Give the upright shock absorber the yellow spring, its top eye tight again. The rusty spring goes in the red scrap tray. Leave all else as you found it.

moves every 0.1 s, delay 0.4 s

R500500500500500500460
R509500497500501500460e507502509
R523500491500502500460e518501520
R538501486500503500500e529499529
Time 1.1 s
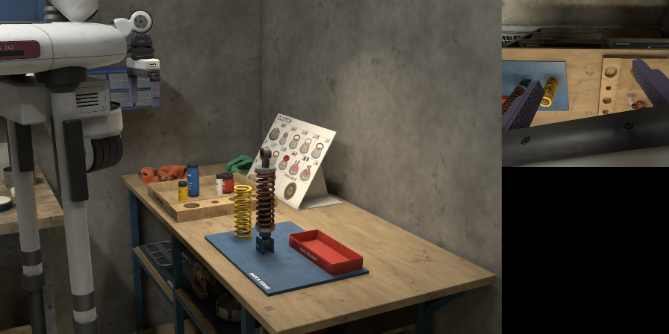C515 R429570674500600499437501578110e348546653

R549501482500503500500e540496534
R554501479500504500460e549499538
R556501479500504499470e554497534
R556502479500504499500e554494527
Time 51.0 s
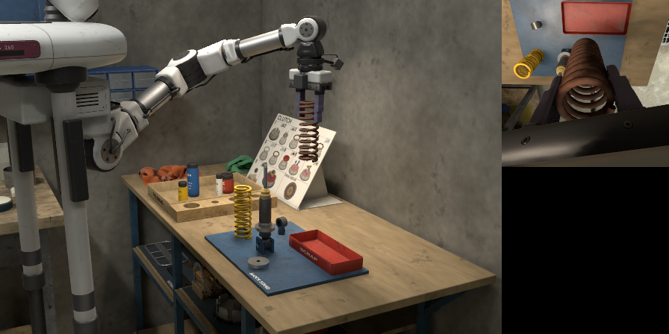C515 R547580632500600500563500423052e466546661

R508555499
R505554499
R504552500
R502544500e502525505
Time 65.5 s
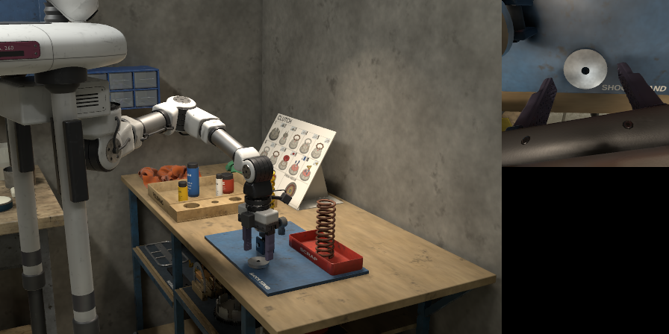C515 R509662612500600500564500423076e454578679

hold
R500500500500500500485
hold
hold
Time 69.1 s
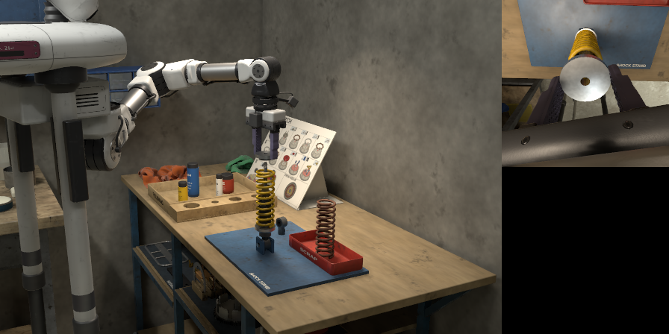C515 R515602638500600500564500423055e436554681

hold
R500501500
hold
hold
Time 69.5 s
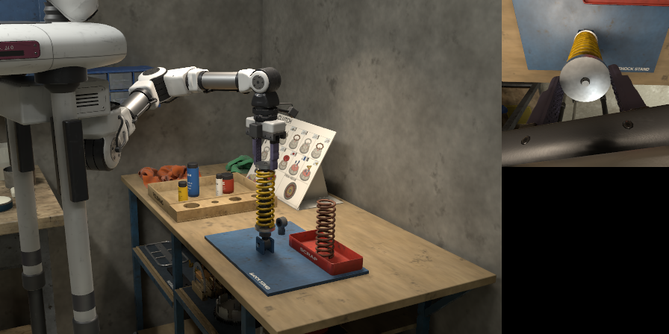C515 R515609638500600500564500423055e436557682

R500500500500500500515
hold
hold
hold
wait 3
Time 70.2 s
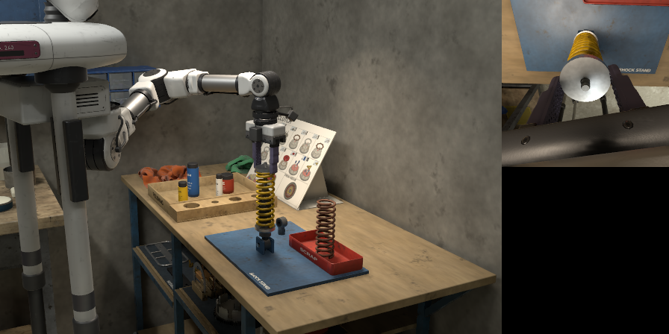C515 R515610638500600500564500423055e436557682

hold
R500487500500498500470
R501475502500495500500
R504472510500489500500
R508480519499484500500
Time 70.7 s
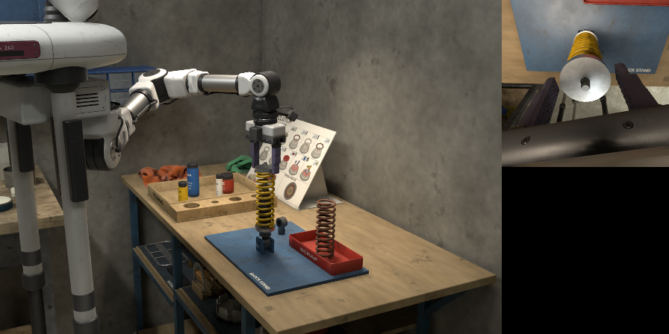C515 R515610638500600500564500423070e436557682

R511491527499480500500
R512500531500479500500
R512506532500479500500
R512510530500480500500
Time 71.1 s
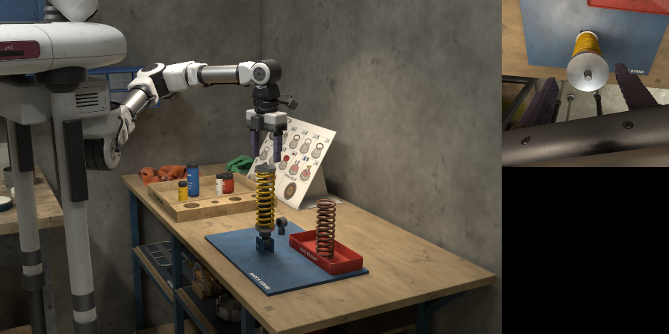C515 R517601641500600500574500433059e436552681

R511516528500480500500
R510520526501480500500
R509524523501479499500
R508526520500479499500
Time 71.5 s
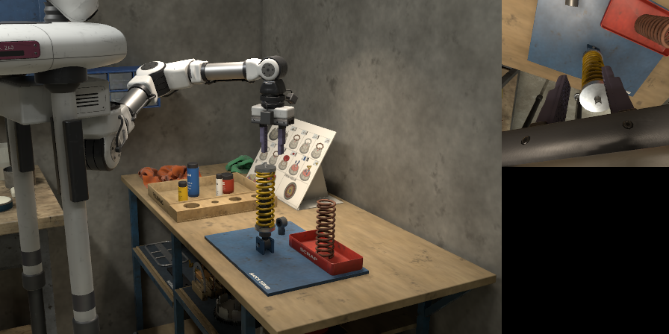C515 R521602654500600499590500457040e436552681

R507529516500480500500
R506531515500480500500
R505532511500480500500
R504532510500479499500
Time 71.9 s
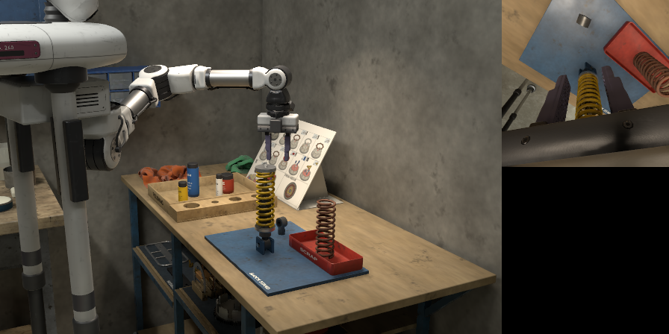C515 R525612663500600500599500485040e437556681

R504533508500480499500e502517504
R502534507500480500500
R502534505500480500500
R502533504501479500500
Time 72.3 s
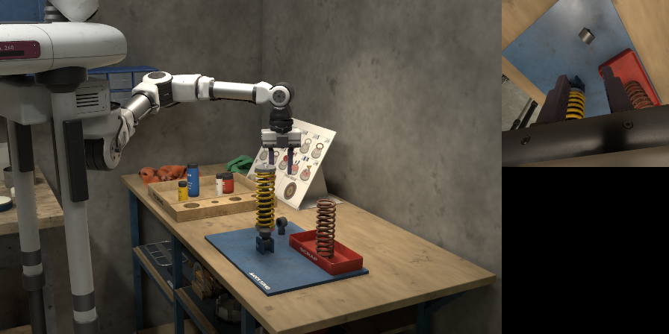C515 R527624668500600500599500513040e438560682

R501534503500479499500
R501533502500480499500
R500529502500483500500
R500522500500487500500
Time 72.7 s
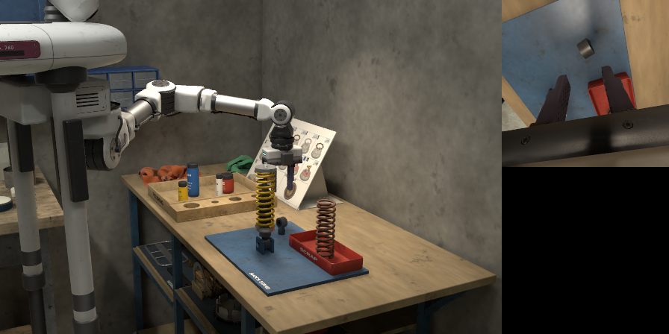C515 R528638670500600500591500541040e440567684

R500512500500493500500
R500504500
hold
hold
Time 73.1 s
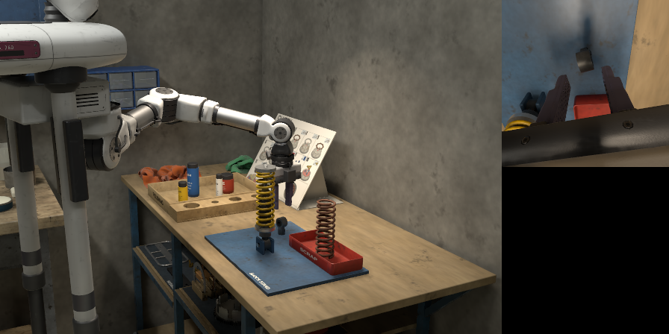C515 R528650671500600500578500562040e441572684

R500514501500500500491
R500528501
R500533501
R500526501
R500515500
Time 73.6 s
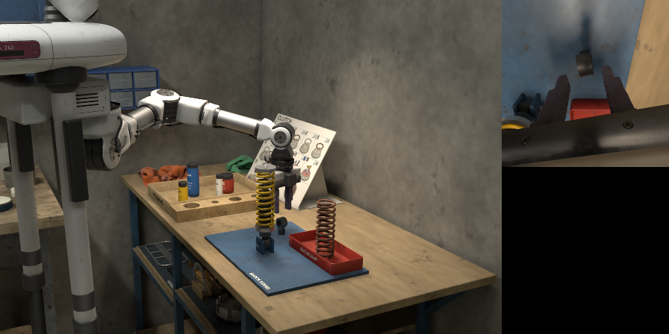C515 R528651671500600500577500564040e441573684

R500506500
hold
R499500500500500500469
hold
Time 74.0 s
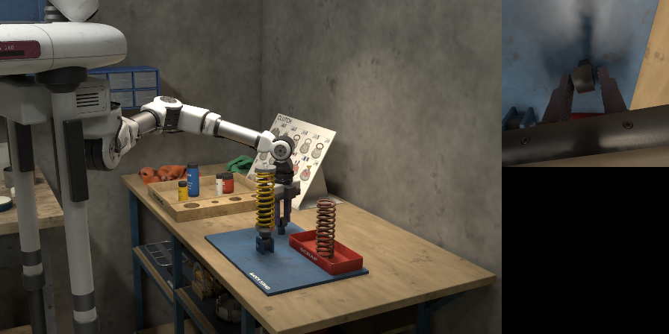C515 R528663671500600500577500564031e442579684

hold
hold
hold
hold
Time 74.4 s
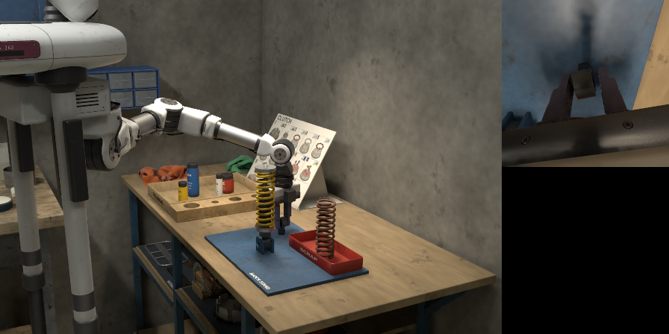C515 R528664671500600500577500564031e442579684

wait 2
R500486500
R500471500500499500500
R500456499
R500449498500498500500
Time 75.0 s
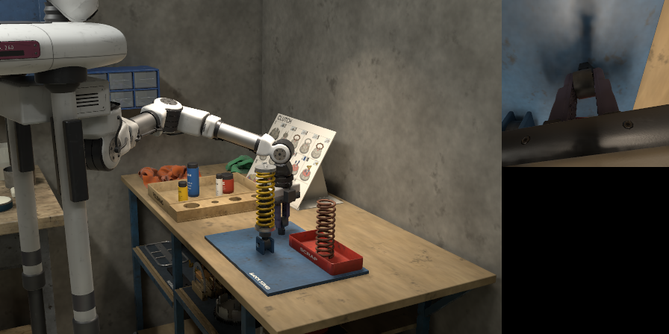C515 R528664671500600500577500564021e442579684

R499445497
R498445495500498500500
R497446493
R497446491500498500500
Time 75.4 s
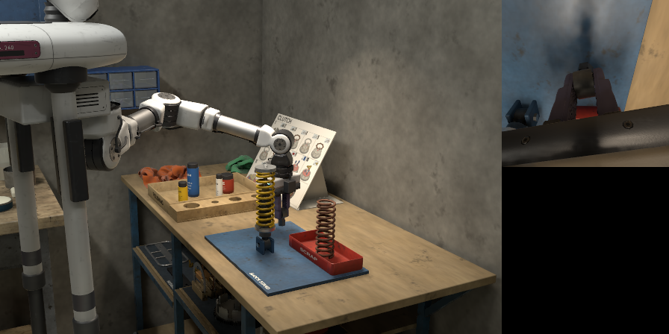C515 R528651671500600500576500564021e441570684

R496447488e495476494
R494448484500498500500e495477494
R492450480
R490452476499498501500e496482494
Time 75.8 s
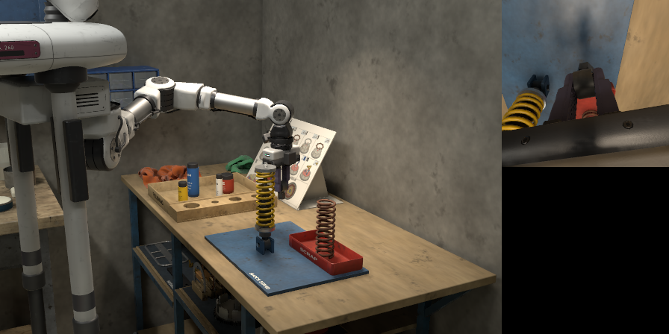C515 R527629669500600500575500566021e438559682

R488457470e497491497
R486464464500498500500e497490496
R484473458
R482482455500498500500
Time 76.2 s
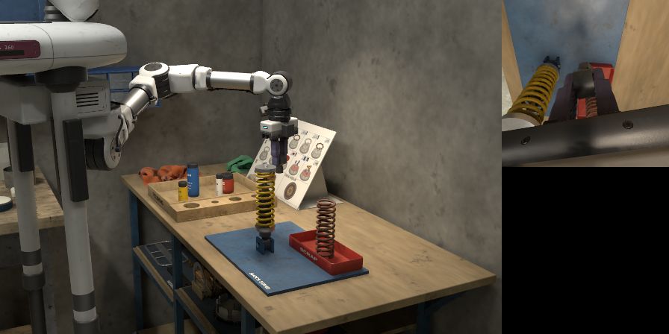C515 R525608662500600501573499568021e436550680

R485494461
R490504472
R495506486
hold
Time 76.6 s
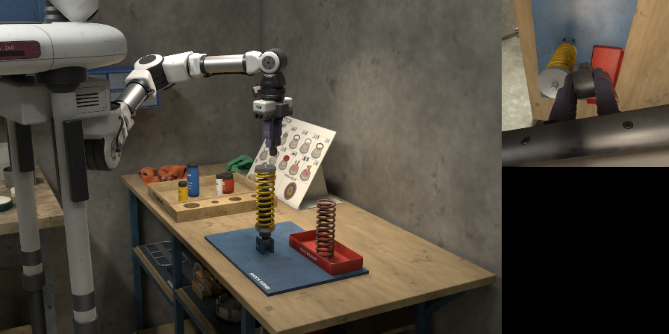C515 R519594648501600501572499570021e434544677

hold
hold
R500505500
R500511501
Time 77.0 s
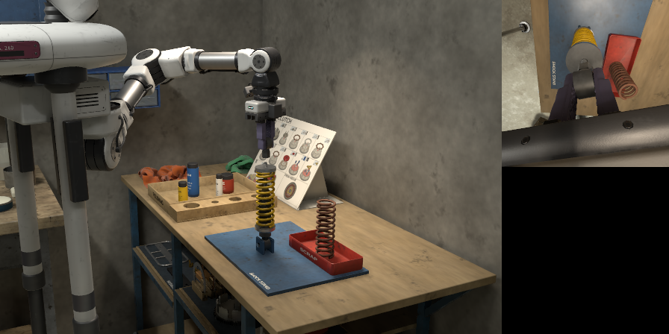C515 R515595638500600500571500571021e434543677

R500513501
R500511501
R500506500
hold
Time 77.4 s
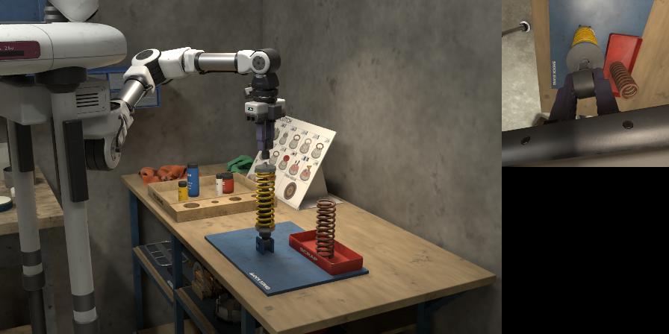C515 R515597638500600500571500571021e434544677

hold
R500500501500523500500
R500500501501546500500e506520508
R500500501501559500500
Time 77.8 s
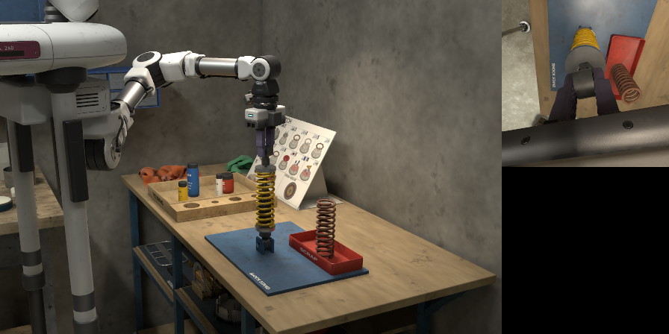C515 R515600638500600500571500571021e434545678

R500500501501559500500
R500500501501560500500
R500500501501560500500
R499501501501560500500
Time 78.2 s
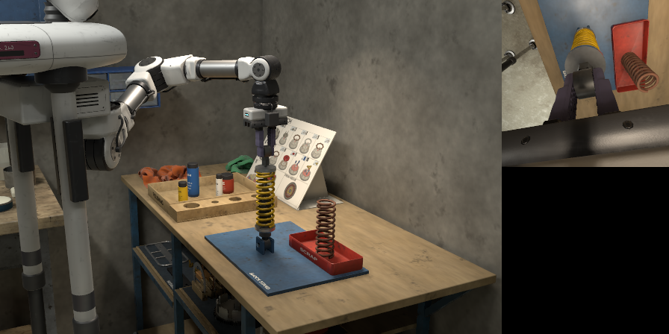C515 R515600638500600500596500527021e436551680

R499501501501560500500e501505501
R499501501501560500500
R499501501501560500500e500498499
R499501501501560500500e499499500
